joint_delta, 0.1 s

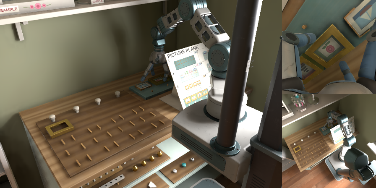R joints 49 -46 45 84 0 51 -3, 625 -151 53, 0 0 -100, 100 0 0, 85, tips 0 -52 157, 121 0 141, 0 52 157, -122 0 140. Torso joints 547. Base. Camera -375 694 645, 72 -51 -48, -59 -80 -4

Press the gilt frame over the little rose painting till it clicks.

R499501495499500506500501t500500500i502500498m500500500r498500498 B500500500
